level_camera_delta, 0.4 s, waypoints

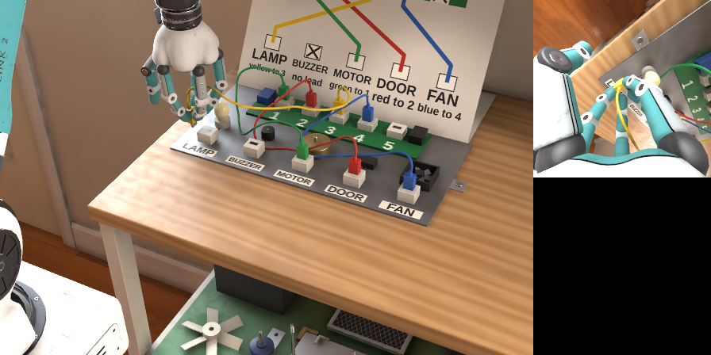R -146 702 1072, 1 100 -1, 88 -1 -47, 55, tips 0 -73 147, 14 -5 151, 10 13 147, -10 13 147, -14 -5 151. Base. Camera 1583, -3 62 78, 100 4 0

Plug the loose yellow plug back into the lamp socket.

R504508499500500500499t500500500i496500498m500500500r500500500l504500498 B500500500
